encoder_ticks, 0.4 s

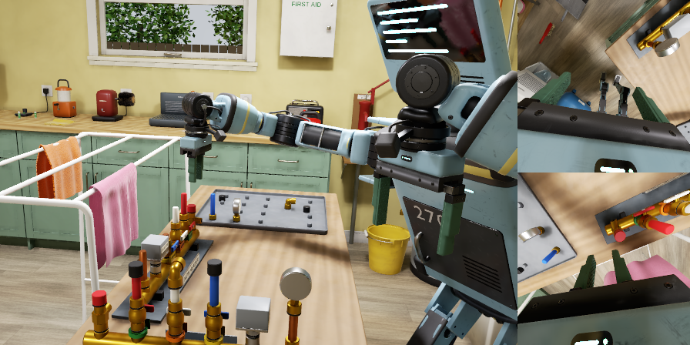R joints 123 73 -78 76 -93 105 -129, 492 -580 207, 2 -1 -100, 75 66 1, 30. L joints 133 39 -72 96 -74 115 -118, 487 210 323, 0 0 -100, 0 -100 0, 110. Torso joints 384. Base. Camera 984 629 556, -49 -84 -25, -87 50 4
3445,2882,1165,2916,985,3243,580,30,3565,2492,1224,3139,1202,3357,708,110,384,0,0,2048

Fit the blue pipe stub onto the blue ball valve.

3395,2993,1164,2911,984,3195,518,30,3565,2491,1224,3138,1202,3357,708,110,384,0,0,2048
